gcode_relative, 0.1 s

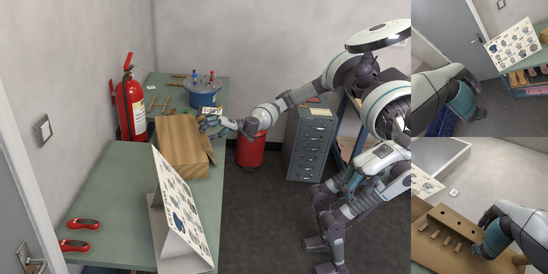R 785 -141 98, 87 12 -48, 47 9 88, 41, tips 23 27 153, 29 89 155, 6 89 155. L 417 593 383, 0 0 -100, -97 -26 0, 40, tips 21 -27 153, 30 -88 155, 6 -88 154. Base. Camera 915 1227 1006, -8 -82 -56, -100 8 3

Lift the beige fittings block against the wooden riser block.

T1 G91 G1 X0.0 Y0.0 Z0.0 A0.0 B0.0 C0.0 S27.0
T1 M100 (thumb) -1.0 -19.1 6.0
T1 M100 (index) 0.0 12.9 4.0
T1 M100 (middle) 0.0 6.9 2.0
T2 G91 G1 X0.0 Y0.0 Z0.0 A0.0 B0.0 C0.0 S40.6
